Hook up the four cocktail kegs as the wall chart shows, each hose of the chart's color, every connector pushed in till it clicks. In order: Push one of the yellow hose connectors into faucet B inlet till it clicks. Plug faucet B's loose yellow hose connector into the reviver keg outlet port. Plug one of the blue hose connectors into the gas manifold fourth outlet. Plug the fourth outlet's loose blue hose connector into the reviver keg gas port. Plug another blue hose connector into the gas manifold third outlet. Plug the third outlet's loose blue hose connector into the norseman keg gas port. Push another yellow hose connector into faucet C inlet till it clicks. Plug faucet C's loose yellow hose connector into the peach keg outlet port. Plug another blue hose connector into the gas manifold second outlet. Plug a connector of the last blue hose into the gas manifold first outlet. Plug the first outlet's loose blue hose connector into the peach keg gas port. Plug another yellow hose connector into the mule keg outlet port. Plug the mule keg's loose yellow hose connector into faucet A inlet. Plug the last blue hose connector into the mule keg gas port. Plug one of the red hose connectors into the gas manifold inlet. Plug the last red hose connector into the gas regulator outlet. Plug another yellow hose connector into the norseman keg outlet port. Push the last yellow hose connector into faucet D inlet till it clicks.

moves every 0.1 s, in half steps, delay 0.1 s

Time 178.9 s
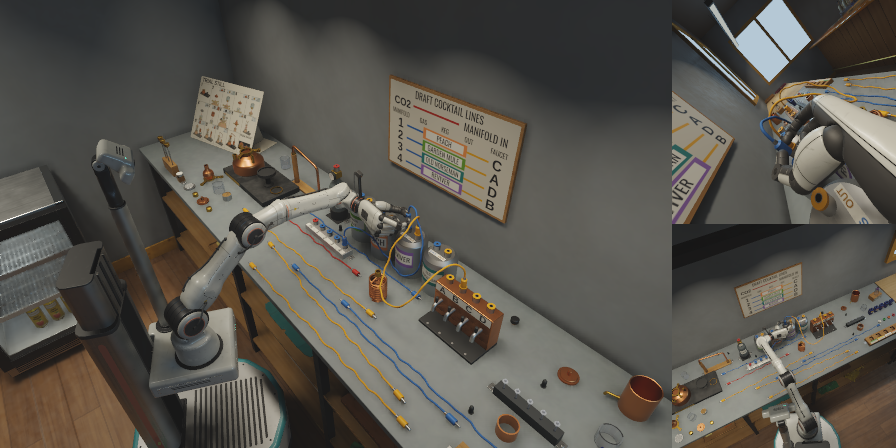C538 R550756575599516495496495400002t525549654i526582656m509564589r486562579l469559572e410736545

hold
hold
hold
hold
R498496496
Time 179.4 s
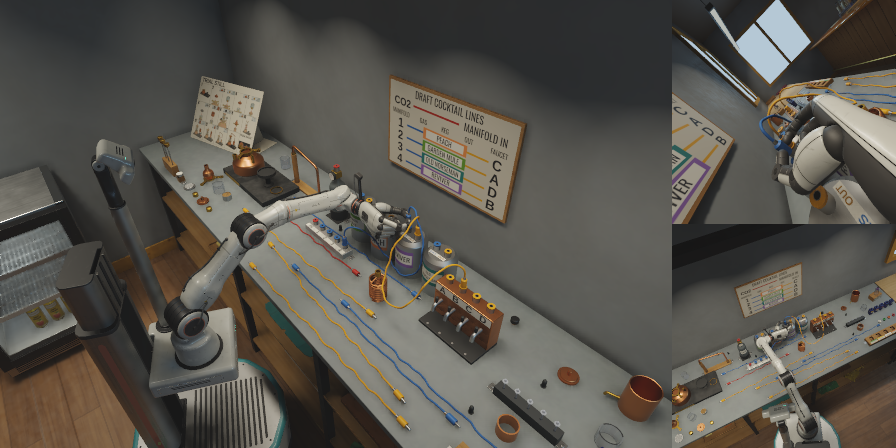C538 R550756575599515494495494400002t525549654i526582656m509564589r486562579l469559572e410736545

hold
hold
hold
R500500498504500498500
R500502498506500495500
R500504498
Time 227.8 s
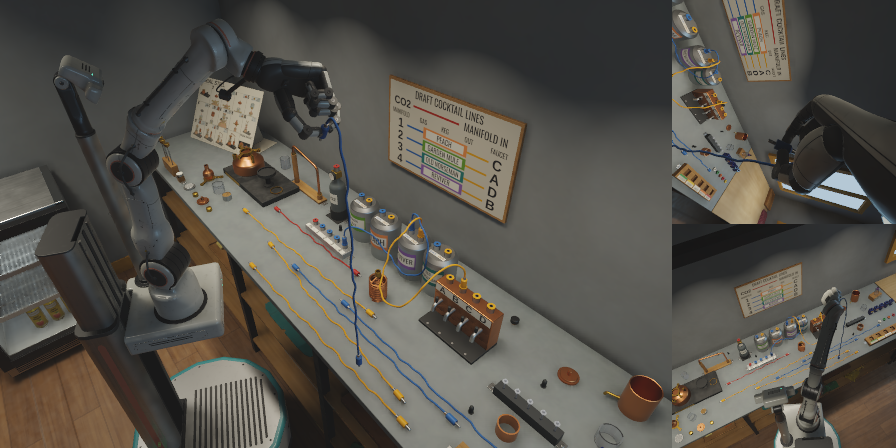C538 R487616474549568446574500567002t525551654i525583656m509564589r485561579l468559572e360640498

hold
hold
hold
hold
hold
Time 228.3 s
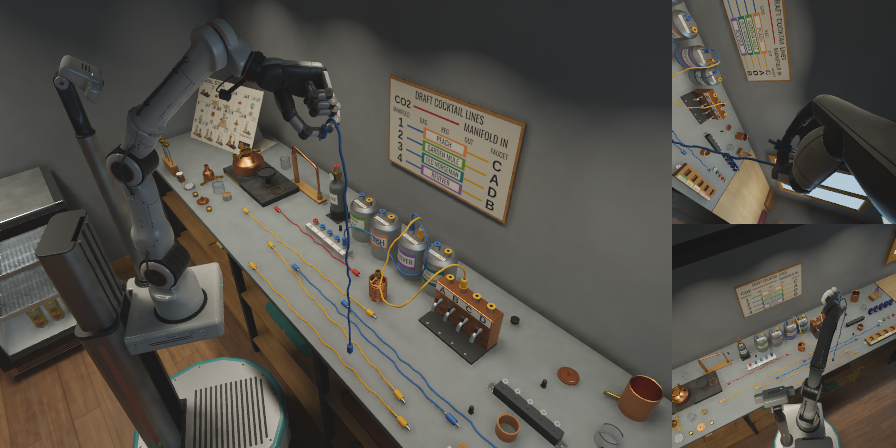C538 R487616474549568446574500567002t525551654i525583656m509564589r485561579l468559572e360640498

hold
hold
hold
hold
hold
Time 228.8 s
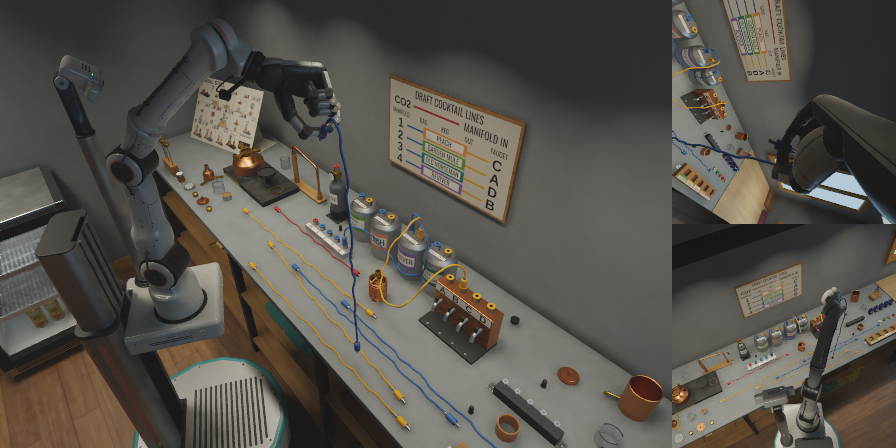C538 R487616474549568446574500567002t525551654i525583656m509564589r485561579l468559572e360640498

hold
hold
hold
hold
hold
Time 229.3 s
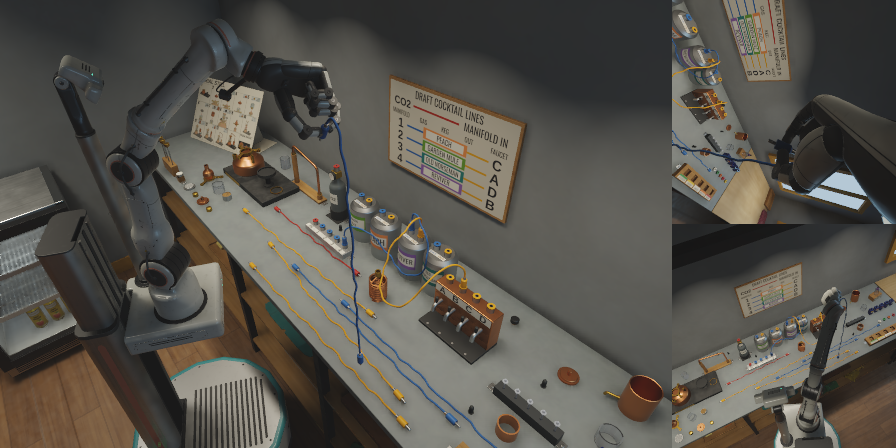C538 R487616474549568446574500567002t525551654i525583656m509564589r485561579l468559572e360640498

hold
hold
hold
hold
hold
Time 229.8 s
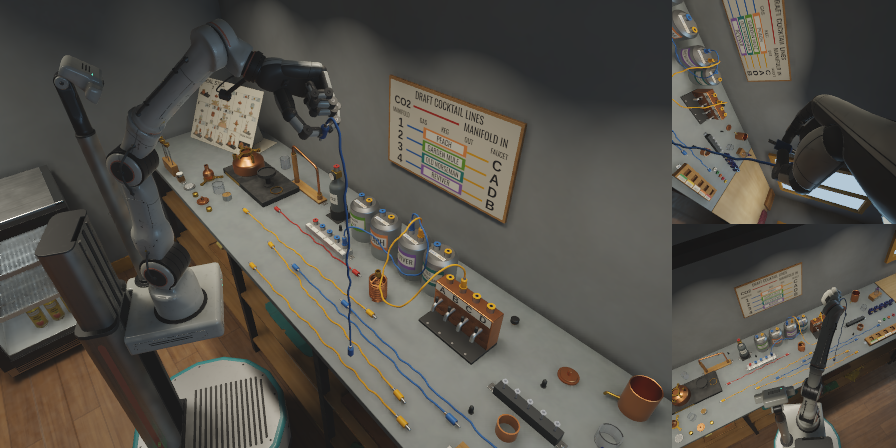C538 R487616474549568446574500567002t525551654i525583656m509564589r485561579l468559572e360640498

hold
hold
hold
hold
hold
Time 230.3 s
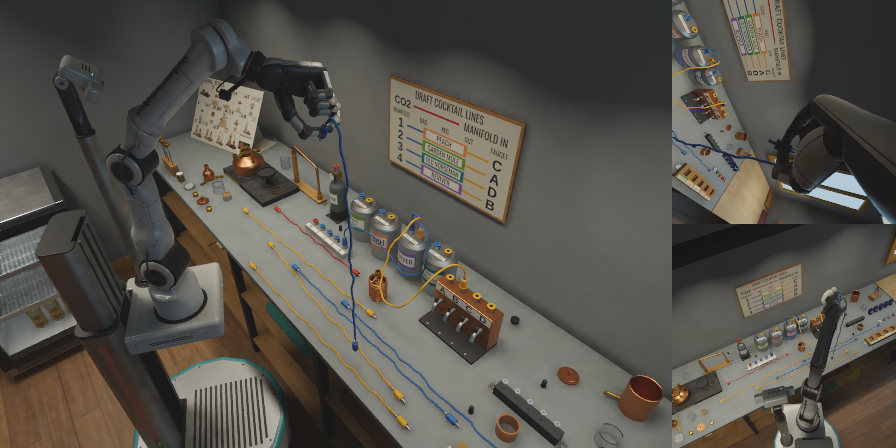C538 R487616474549568446574500567002t525551654i525583656m509564589r485561579l468559572e360640498

hold
hold
hold
hold
hold
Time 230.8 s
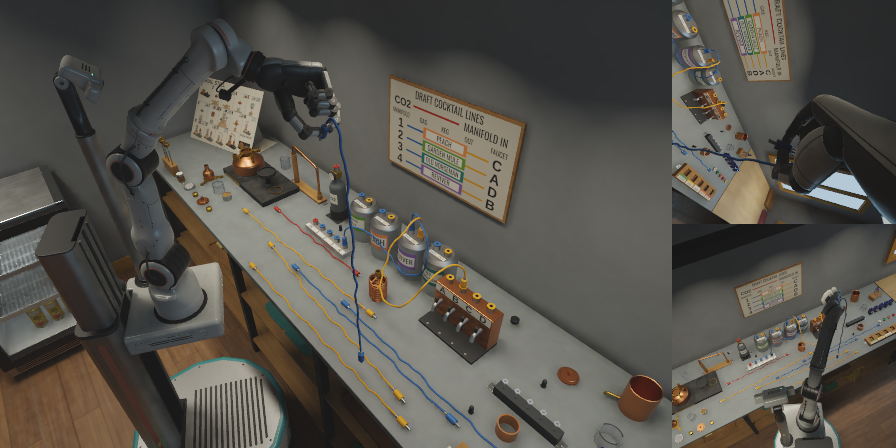C538 R487616474549568446574500567002t525551654i525583656m509564589r485561579l468559572e360640498

hold
hold
hold
hold
hold
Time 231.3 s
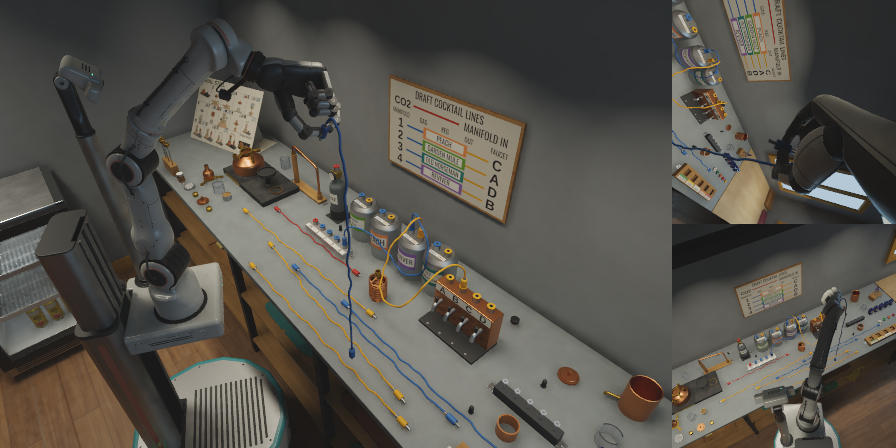C538 R487616474549568446574500567002t525551654i525583656m509564589r485561579l468559572e360640498

hold
hold
hold
hold
hold
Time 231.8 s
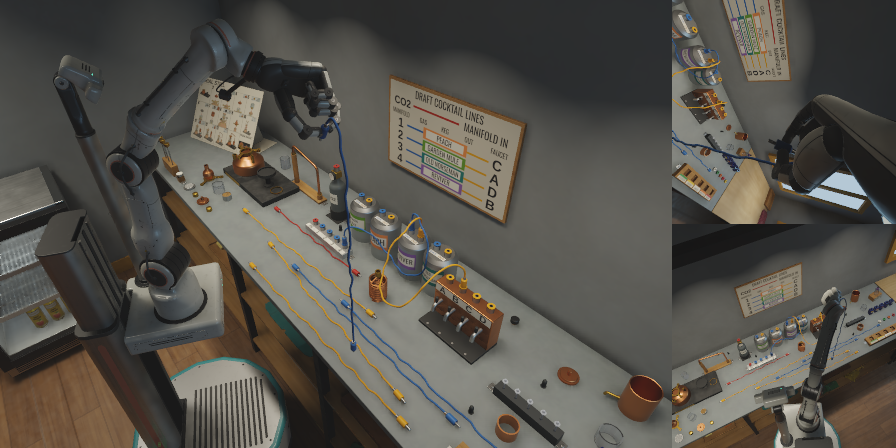C538 R487616474549568446574500567002t525551654i525583656m509564589r485561579l468559572e360640498

hold
hold
hold
hold
hold
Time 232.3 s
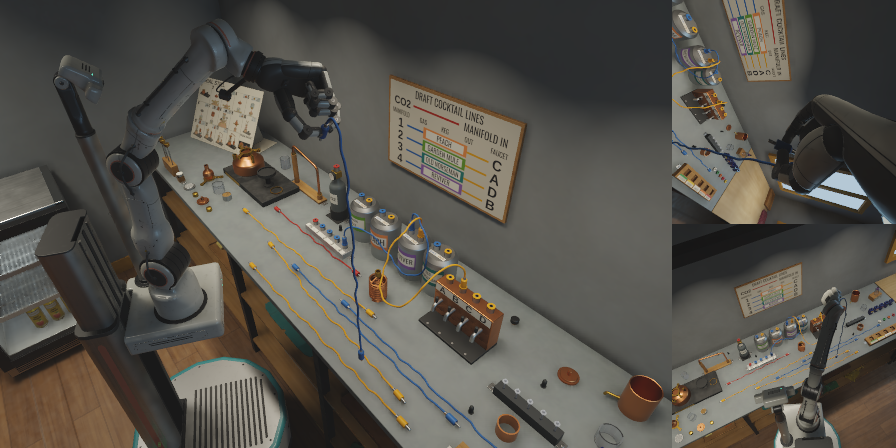C538 R487616474549568446574500567002t525551654i525583656m509564589r485561579l468559572e360640498

hold
hold
hold
hold
hold
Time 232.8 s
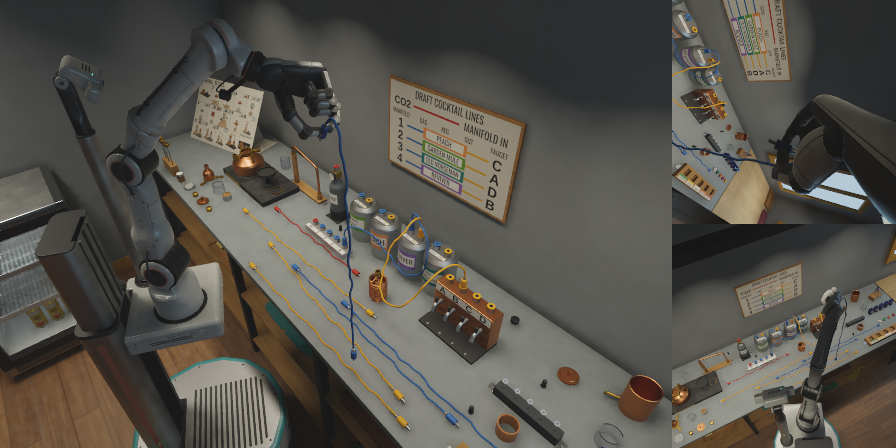C538 R487616474549568446574500567002t525551654i525583656m509564589r485561579l468559572e360640498

hold
hold
hold
hold
hold
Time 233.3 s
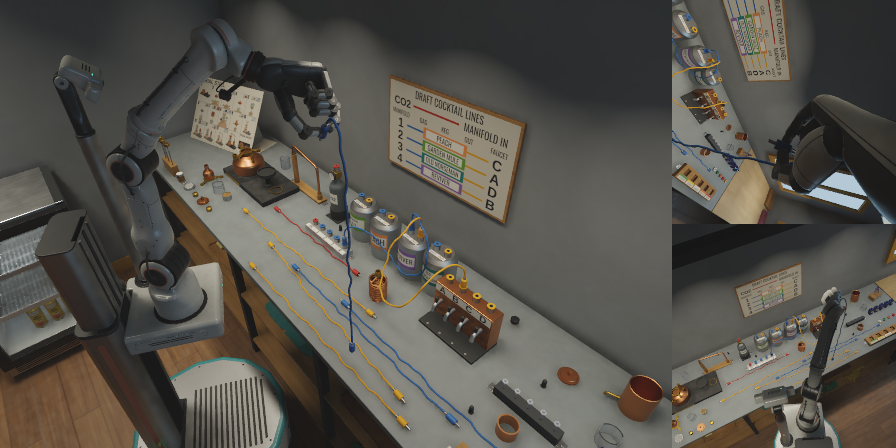C538 R487616474549568446574500567002t525551654i525583656m509564589r485561579l468559572e360640498

hold
hold
hold
hold
hold
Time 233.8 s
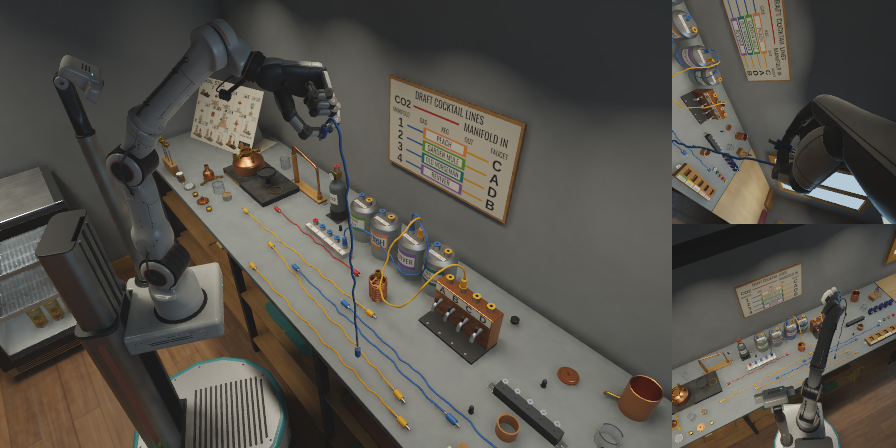C538 R487616474549568446574500567002t525551654i525583656m509564589r485561579l468559572e360640498

hold
hold
hold
hold
hold
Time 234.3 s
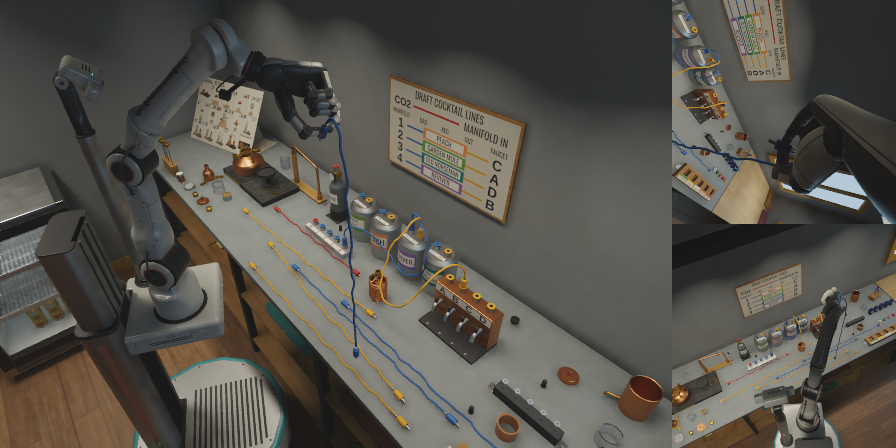C538 R487616474549568446574500567002t525551654i525583656m509564589r485561579l468559572e360640498

hold
hold
R498518502502500504500
R499538506507500505500
R499546508509500507500
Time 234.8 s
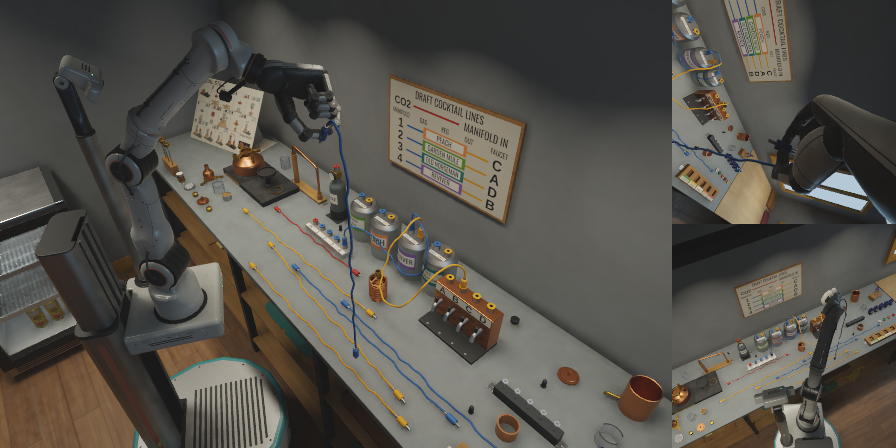C538 R487621475547571447574500567002t525551654i525583656m509564589r485561579l468559572e359640498

R495544509509500507500
R495546509509500509500
R495546511509500509500t502520490i504480489m500501499r500500499
R491548513509500507500t502519491i504481490
R488548517509500507500t502515493i503485492r500501499l500501499
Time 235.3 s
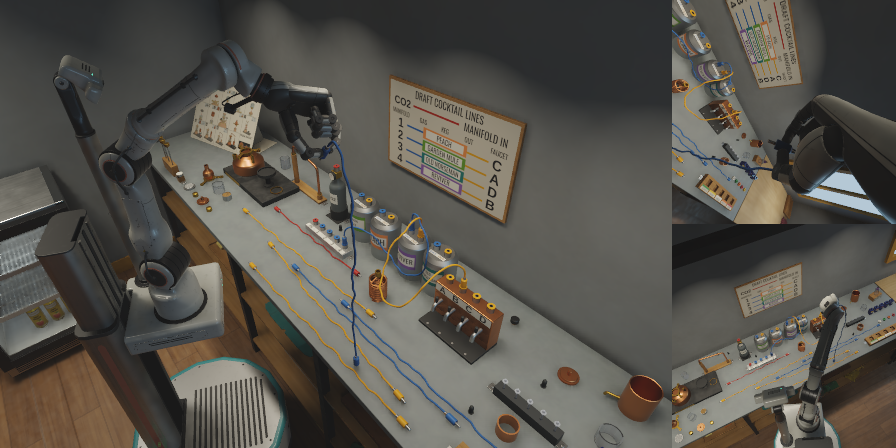C538 R486634478542578453574500567002t525551654i528583656m509565588r486561579l468559572e354640499

R485550524509500507500t501511495i499488494
R483548528507500507500t502511495l501500500
R479550532507500507500t503514493i502486492
R476548535507500505500t503517492i504483491m500499501r500499500
R474548535507500505500t503520490i504481489
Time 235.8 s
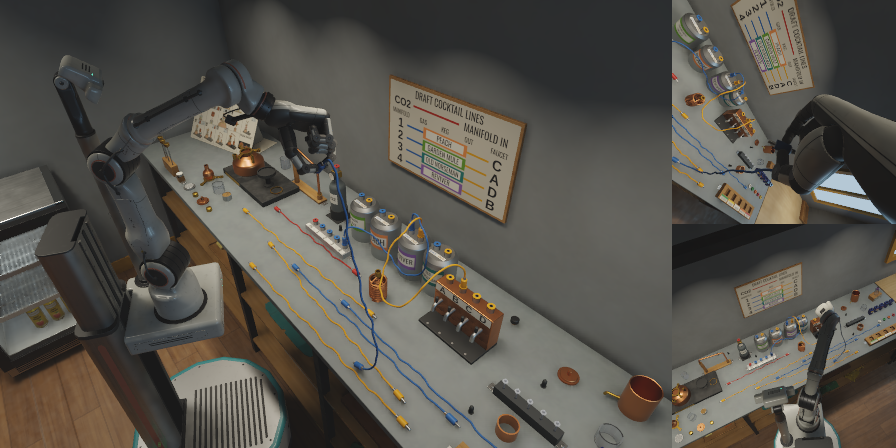C538 R481648486537583458575500567003t525550654i527583656m509564588r486562579l468560571e345640501

R474550539507498505500t503522489i503479488
R475554543507498505500t503524487i502477486
R473556547507500505500
R471558550
R470560552504500504500
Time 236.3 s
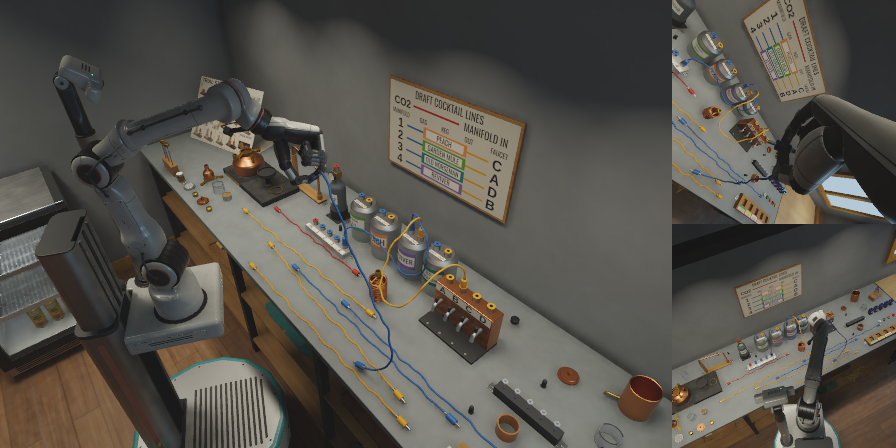C538 R473664498533586462574500567002t524551654i527583656m509564589r486561579l468560572e333642500

R470560554504500504500
R470562556506500503500
R468566560507498505500
R468566560
R467570564504500504500
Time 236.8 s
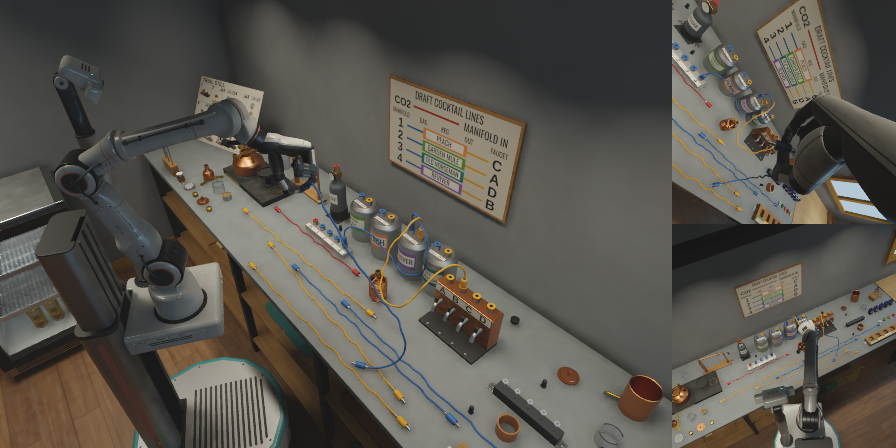C538 R464682514531589465574501567002t524551654i527583656m509564589r486561579l468560572e324645494

R467568564507500505500
R471568564509498507500
R473568563509498507500
R475568563511498509500
R477568565511498511500
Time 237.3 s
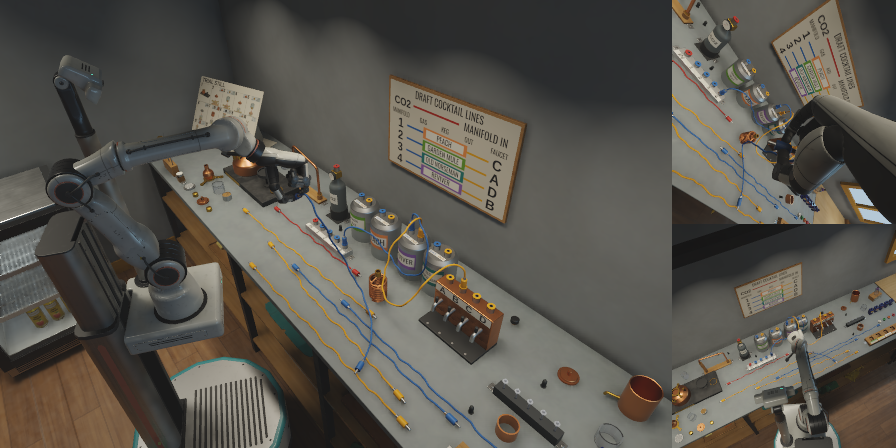C538 R456701532526592471574501567002t524551653i527583656m509564589r486561579l468560572e323647486

R481568567513496513500t505524488
R485566566515496512500
R487568568518496516500
R489566566520496516500
R493566565522496518500
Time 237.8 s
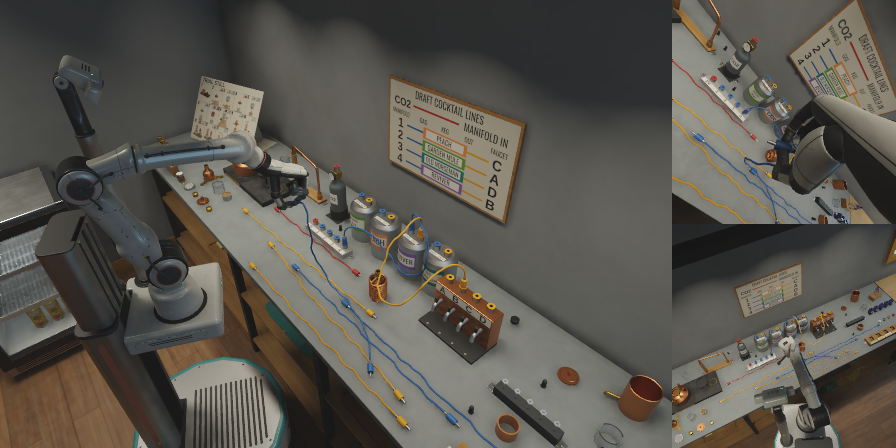C538 R451720552513598483572502569001t525551654i527583656m509564589r486561579l468560572e331644486

R495568567524496519500
R497566567524496519500
R495568567524494519500
R495568567524494519500
R499564563522496518500
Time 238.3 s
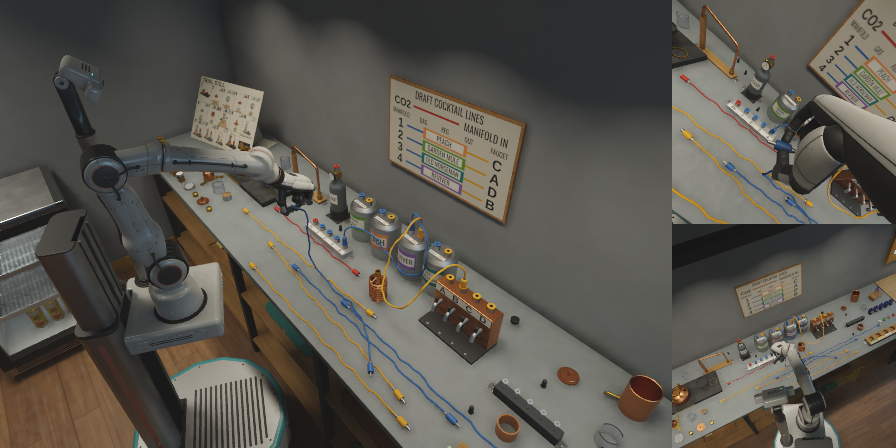C538 R447739571494600503568502573001t525551654i527583656m509564589r486561579l468560572e347640494

R507542545509498505500
R517518528497498492500
R525502521486498483500
R529500525480496480500
R531500529477494478500
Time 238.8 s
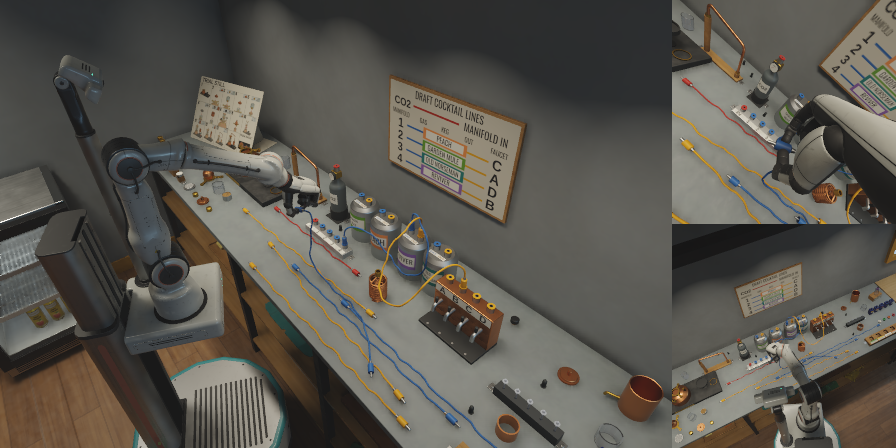C538 R452746581500600496566503575001t525551654i527583656m509564589r486561579l468560572e356640500

R534500530475494477500
R534500530473494477500
R534504530473492475500
R534512530473494475500
R532518533475494473500
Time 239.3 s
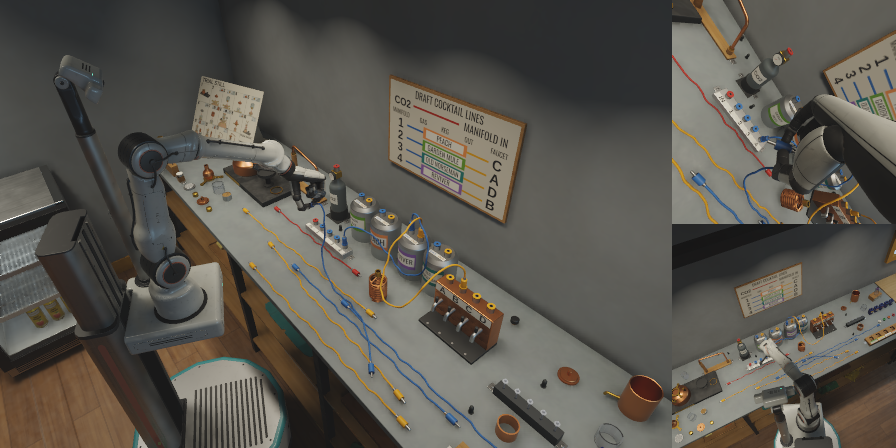C538 R462747588521594472563509577001t525551654i527583656m509564589r486561579l468560572e365641509

R532524533477496470500
R530528533477496470500
R526532533478496468500
R522532534480496466500
R518532532480496466500
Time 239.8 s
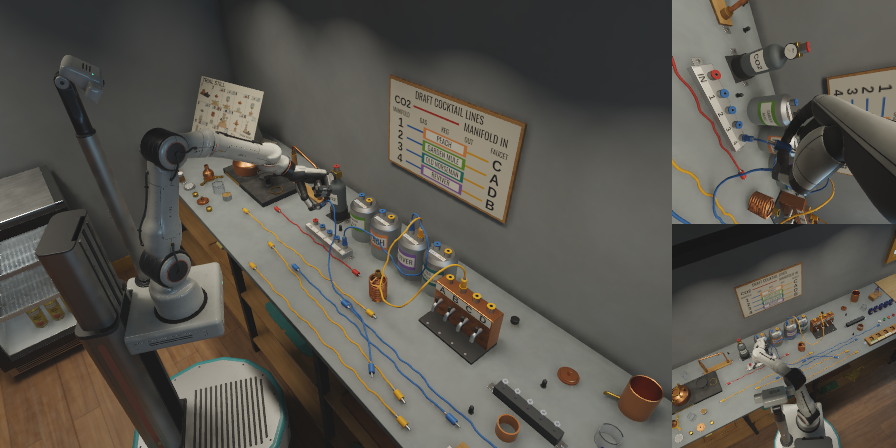C538 R471755597546577455562508578001t525551654i527583656m509564589r486561579l468560572e373646525

R518530532482498468500
R515528530482498466500
R515528528480498466500
R515526526482498468500
R515528523483498470500
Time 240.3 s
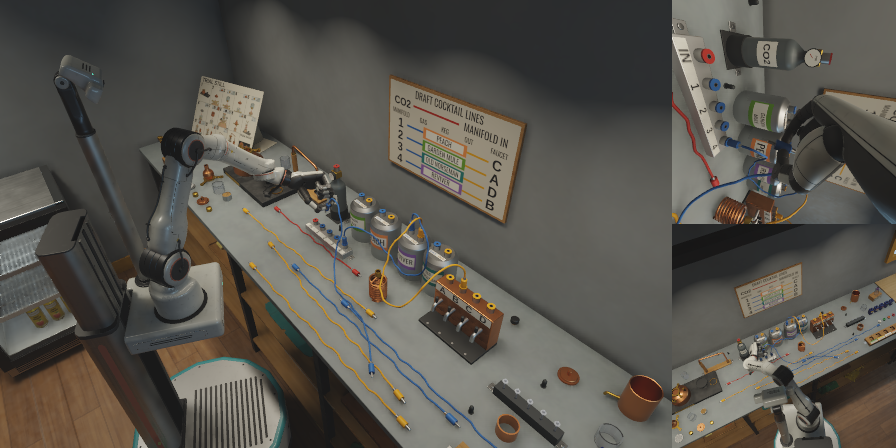C538 R477761606565552445563503578001t525551654i527583656m509564589r486561579l468560572e379655543

R515530512483496472500t506524488
R519532504485498476500
R522530496490498483500
R519530490493498489500
R513516489
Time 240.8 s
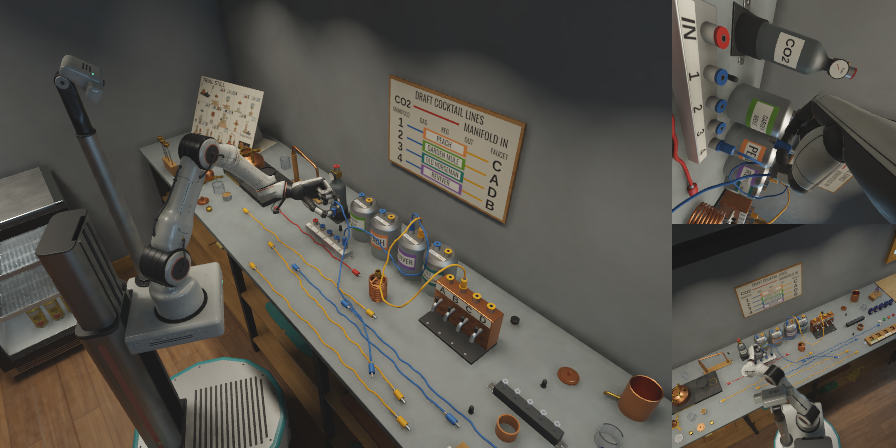C538 R482769607574532442562500579002t527551654i527583656m509564589r486561579l468560572e384666555

R503504494t503522489i503478487
R500496496500500498500t503518492i502482490m500501499r500501500
Rt502514494i501486493r499501499
Rt502510496i502490495
Ri502490495
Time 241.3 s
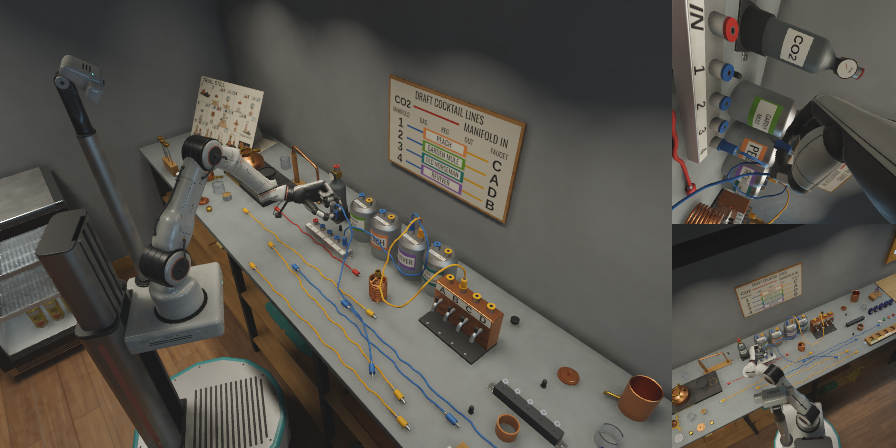C538 R483769607575531442561500579003t528550654i525583656m509565588r485562578l468560571e384667556

hold
R500498496
R499496494t501511495m500499501r500500501
hold
hold
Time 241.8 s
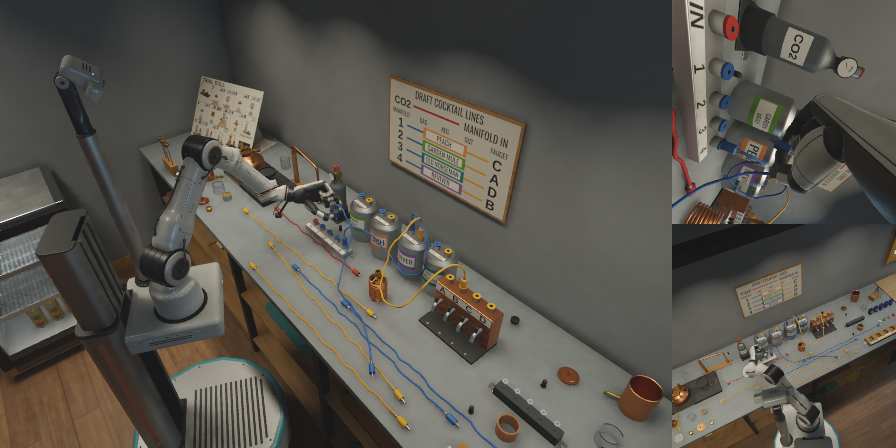C538 R483769607575531442561500579003t528550654i526583656m509564589r485562579l468560572e384666556

hold
R498534496492500499500
R497568494484500500500
R497580494482500500500t500512495i502488494
R497566494484498498500
R497550494t500511495
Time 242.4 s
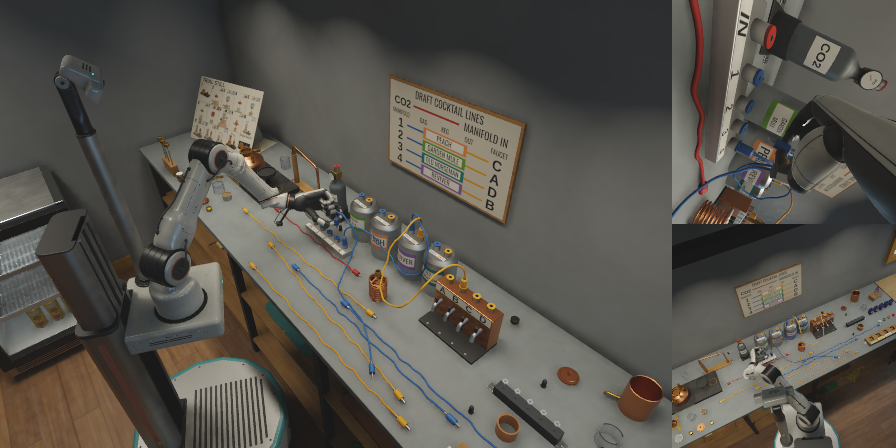C538 R483782606575524438562508578002t527550654i525583656m509564589r485562579l468560572e388677564

R498536496i502489494
R500516498500500500500t500512495i502488494
Rt500511495i502489494
hold
hold
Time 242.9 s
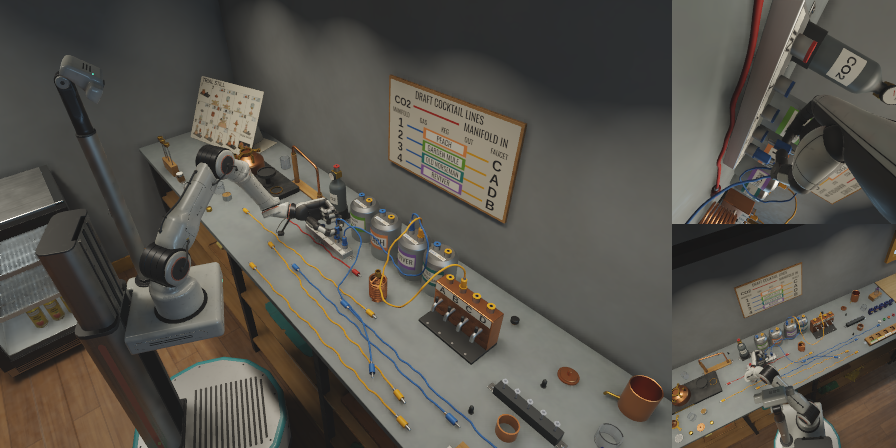C538 R483789605576522438561510578002t527550654i525583656m509564589r485562579l468560572e389681566

R498502496508500501500
R498504496514500500500
R498506496
R500506498
R500506498
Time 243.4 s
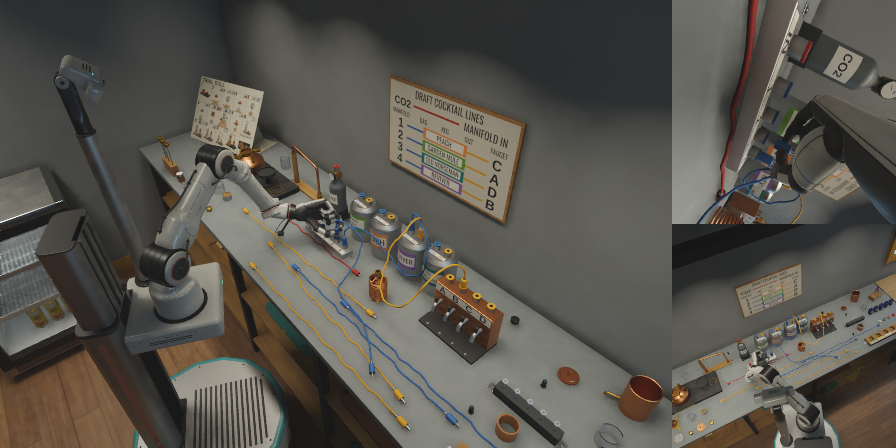C538 R483790605576526440561506579002t526550654i525583656m509564589r485562579l468560572e389681566

R500506498
hold
hold
Rt502513494i503487493
Rt502516493i503485492
R500500496t503521490i504480489l501500501
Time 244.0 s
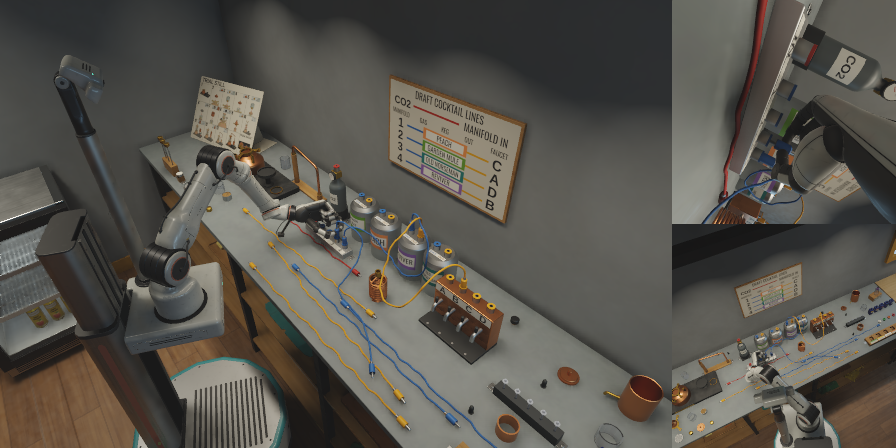C538 R483791605575526440561506579002t526550654i526583656m509564589r485562579l468560572e389681566

R497508494t503527485i505474484
R497516492t504530483i506471481
R497520492
R499518492
R499510494
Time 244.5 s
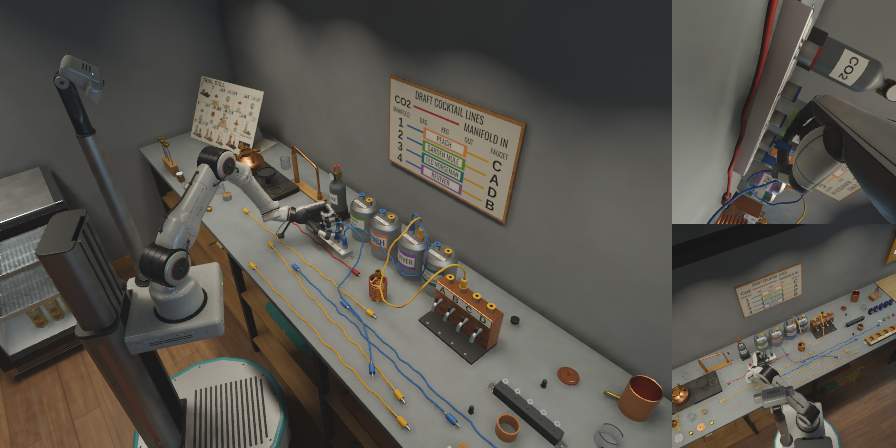C538 R483794605576526440561505579001t525551653i526583656m509564589r485562580l469559572e390683567

R500504498
R500502498
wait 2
R500500498t502516493i503484492
R498498498t499500500i500499500l500500501
R498496498t500499500i500501500l500500501
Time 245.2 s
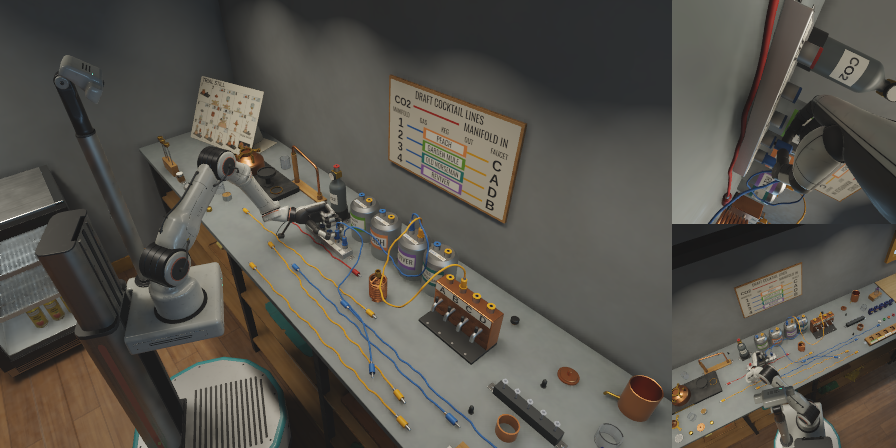C538 R483793605575526440561505579002t525551654i526584656m509564589r485562580l469559572e390683567

R498490496t500499499l501500500
R500480496t500499499i500501499l501500500
R502470498t500498499i500501499
R504472498
R502480498
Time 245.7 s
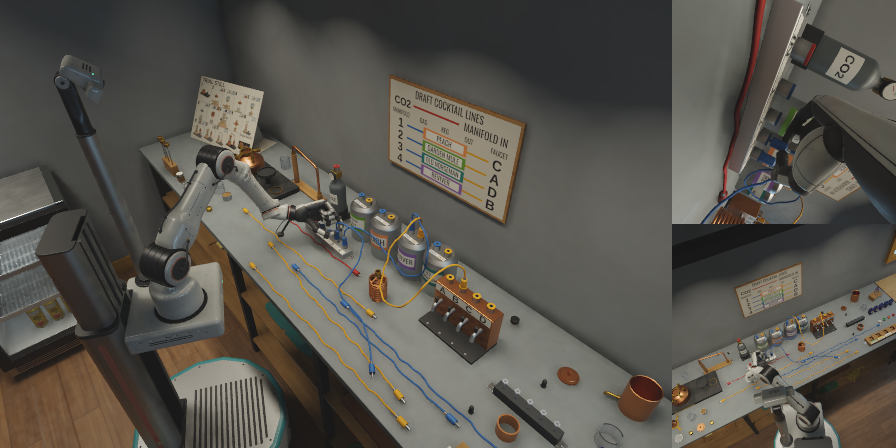C538 R483789605576526440561505579006t525547653i526586656m509564589r485562580l468559573e389679565

R502488498t499499501i499501501m500498507r500500504l500499502
R500494498m500497510r500497508l501496505
Rm500498510r500498505l501497508
Rt500499501i500501500m500500508r500497507l501500505
Rt500503501i500497500m499501507r500498508l501500507
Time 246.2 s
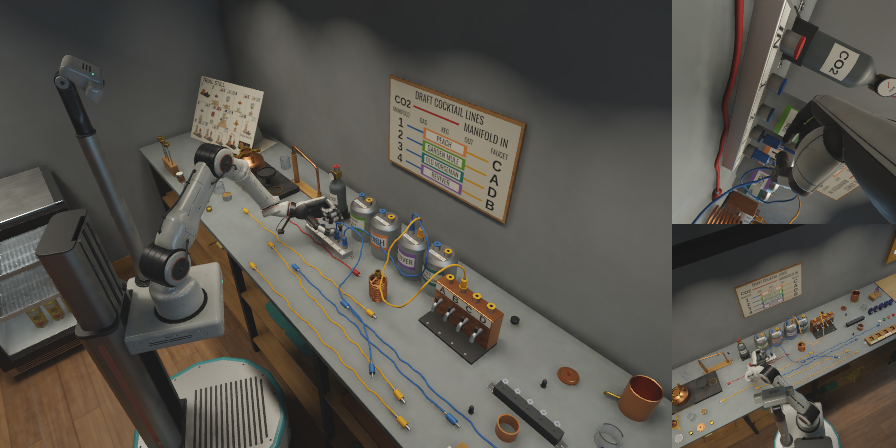C538 R483788605575526440561506579007t524546654i525587657m509561600r485559587l469556579e389679564

Rt500505500i501495500
Rt500505500l501499503
Rt500504500i501495500
Ri500496500
Rt500499500i500499500
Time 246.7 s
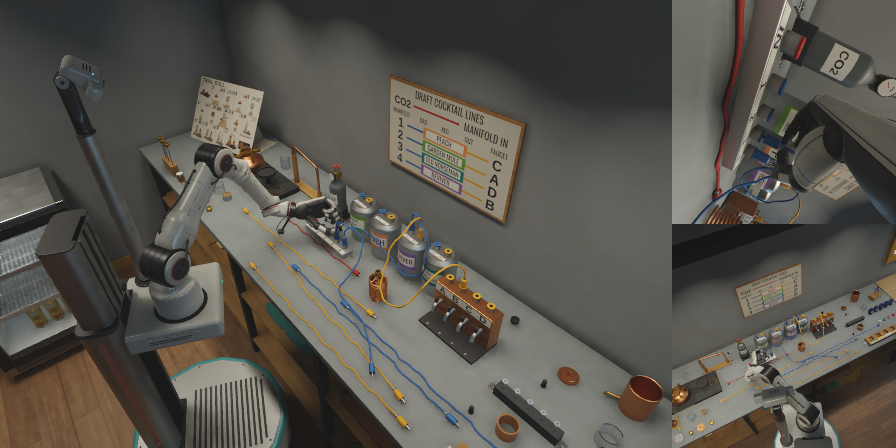C538 R483788605575526440561506579000t525551655i526582657m508561605r486557594l470556585e389679564

Rt501504497i501495497m500500498r500500498l501500498
Rt501513493i502486492m500500496r500500496l501500496
Rt502519491i503482490m501500495r500500496
Rt502515493i503486492m500500495r500500496l501501496
Rt502513494i502487493m500500495r500500496l501501496
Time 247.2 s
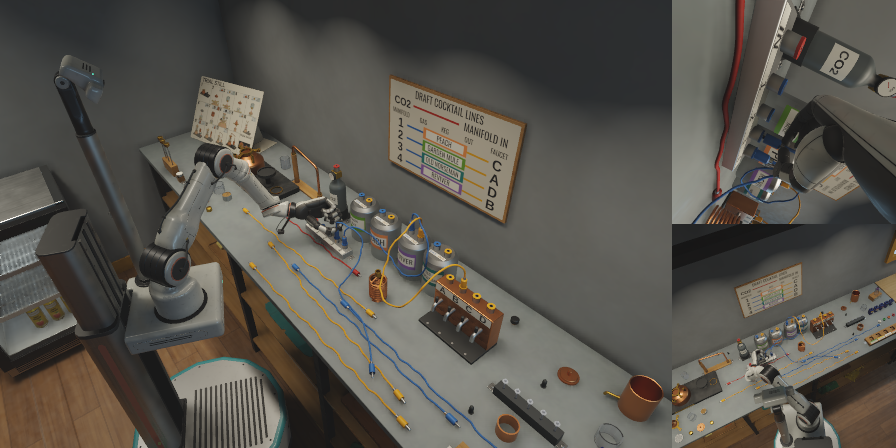C538 R483787605576526440561506579000t525555653i528578655m509562600r486557590l470556581e389679564

R498502498t501511495i500488494m500500496r500501496
R498504496t501510496i501490495m500500496r500501496l500501497
R498508496t502509496i502491496m500500496r500501496l500501497
R498512496t501507497i501492497m500500496r500501496l500501497
R498512496500500500500t501506498i501493497m500501496r500501496l500501497
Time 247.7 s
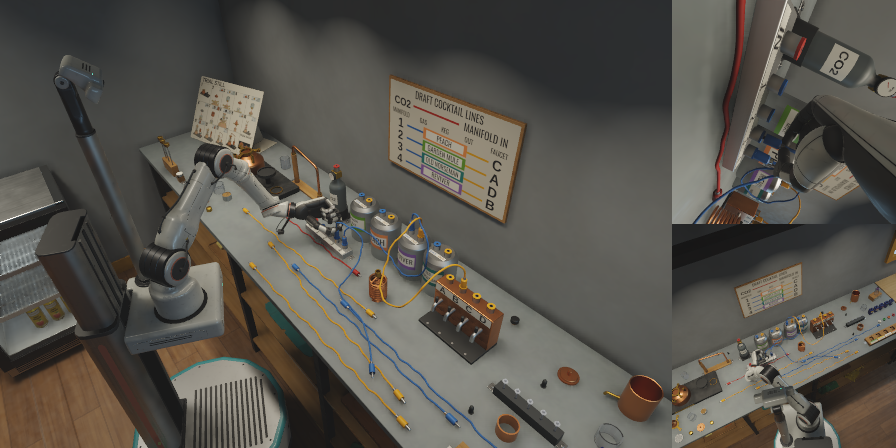C538 R483788605576526440561505579000t524554653i526578656m509562593r486558584l469558575e389679565

Rt502505499i501494498r500501497
R499510494t503504499i501495498m500502498r499502498l500501498
Rt503503499i501496498l500501499
Rt503505498i501494497m500500502r500501501l501500502
R497510492t504515493i503485492m500499504r500500503l501499503
